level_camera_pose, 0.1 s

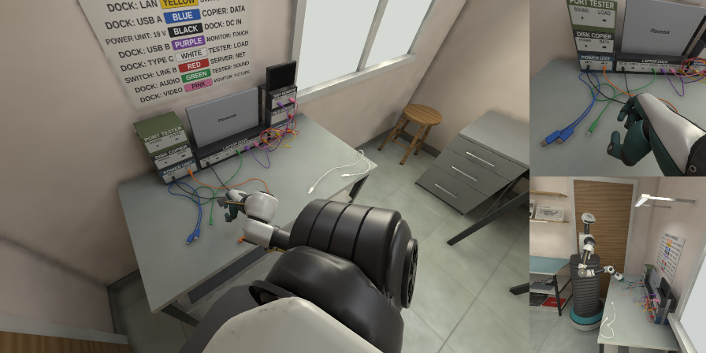R -130 632 386, -49 87 -10, -21 0 98, 10, tips 18 29 106, 18 65 108, 6 43 74, -10 40 66, -22 39 59. Base. Head -56 48. Camera 1496, 1 75 66, 100 -1 0
R468658347451587490479500598010t500500500i500500500m500500500r500500500l500500500 B500500500 E500500

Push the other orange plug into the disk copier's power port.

R468658346451587490479500598010l501500500 B476475537
